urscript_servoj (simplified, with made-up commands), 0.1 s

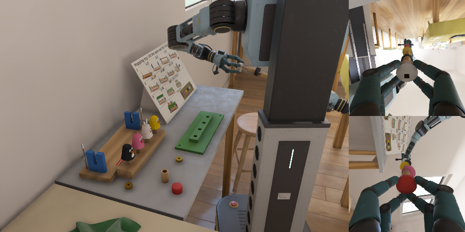R joints 27 65 -114 93 42 82 -17, 239 -182 90, 51 83 24, -17 -17 97, 28, tips 19 -23 130, 19 21 130, -19 5 130, -19 -4 131. L joints 58 42 -87 69 -28 86 -30, 400 103 157, -50 -84 -21, 85 -53 8, 23, tips 19 20 130, 19 -20 130, -19 -19 130, -19 20 130. Torso joints 727. Base. Camera -1001 363 631, 88 4 -47, 3 -100 -3
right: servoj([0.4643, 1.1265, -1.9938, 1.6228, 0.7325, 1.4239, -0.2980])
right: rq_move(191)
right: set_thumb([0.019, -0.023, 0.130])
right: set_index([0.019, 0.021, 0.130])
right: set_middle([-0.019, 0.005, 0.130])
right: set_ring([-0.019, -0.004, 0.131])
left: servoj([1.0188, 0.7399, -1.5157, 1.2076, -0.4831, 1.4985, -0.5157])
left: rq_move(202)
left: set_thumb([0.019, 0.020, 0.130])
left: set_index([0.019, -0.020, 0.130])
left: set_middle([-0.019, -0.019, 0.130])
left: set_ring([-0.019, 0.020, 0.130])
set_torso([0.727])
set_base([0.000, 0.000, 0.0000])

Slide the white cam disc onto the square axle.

right: servoj([0.4633, 1.1237, -1.9933, 1.6197, 0.7323, 1.4287, -0.2976])
right: rq_move(226)
right: set_thumb([0.018, 0.010, 0.113])
right: set_index([0.028, -0.027, 0.091])
right: set_middle([-0.019, -0.037, 0.086])
right: set_ring([-0.019, 0.041, 0.084])
left: servoj([0.9961, 0.7400, -1.5198, 1.2846, -0.4948, 1.4196, -0.5004])
left: rq_move(236)
left: set_thumb([0.019, 0.010, 0.127])
left: set_index([0.020, -0.003, 0.124])
left: set_middle([-0.018, -0.004, 0.125])
left: set_ring([-0.018, 0.003, 0.124])
set_base([0.000, 0.000, -0.0006])
